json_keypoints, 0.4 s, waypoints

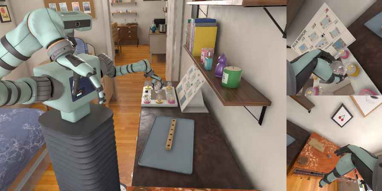R 453 -330 494, 0 0 -100, 100 0 0, 81, tips 13 -10 103, 18 89 104, 3 90 105. L 254 544 139, 0 -1 -100, -81 -59 0, 41, tips 12 -12 104, 18 -65 105, 3 -65 105. Base. Camera 810 -661 713, -44 79 -43, 88 48 -2
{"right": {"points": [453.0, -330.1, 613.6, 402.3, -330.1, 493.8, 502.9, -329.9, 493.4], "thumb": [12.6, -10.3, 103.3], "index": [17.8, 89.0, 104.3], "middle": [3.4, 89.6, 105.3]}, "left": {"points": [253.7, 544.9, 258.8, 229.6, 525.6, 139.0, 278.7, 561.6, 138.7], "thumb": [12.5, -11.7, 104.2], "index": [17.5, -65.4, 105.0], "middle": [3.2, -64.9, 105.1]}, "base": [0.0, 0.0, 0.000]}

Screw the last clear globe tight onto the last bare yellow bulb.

{"right": {"points": [452.8, -331.0, 613.3, 402.3, -330.9, 493.4, 502.9, -330.9, 493.3]}, "left": {"points": [174.0, 635.9, 257.5, 157.3, 619.3, 137.6, 189.9, 651.9, 137.4], "thumb": [12.2, -22.7, 102.4], "index": [18.0, -58.7, 104.1], "middle": [3.4, -60.6, 104.2]}, "base": [-0.1, 0.0, 0.001]}
